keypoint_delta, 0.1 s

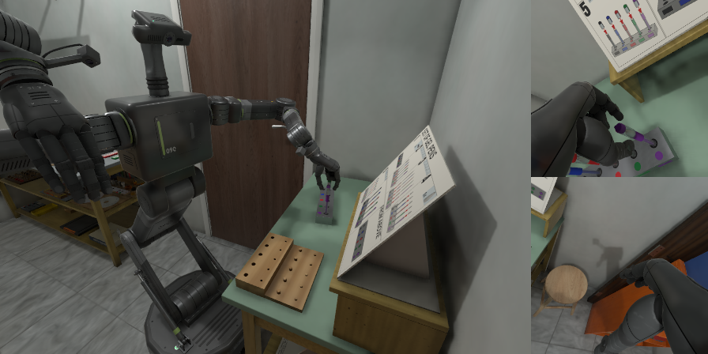R -278 152 340, 0 100 0, 80 0 -61, 96, tips 15 -12 123, 21 106 124, 4 106 125, -13 107 122, -28 104 102. L 228 432 836, 7 100 -2, -96 7 27, 19, tips 15 -23 125, 15 -71 126, 6 -44 70, -10 -41 63, -22 -40 57. Base. Camera 589, -1 42 91, 100 2 0

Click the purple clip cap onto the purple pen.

R500500500500500500500500500 L500500500496501501504500499t500500500i500501500m500500502r500500501l500500501 B500500500
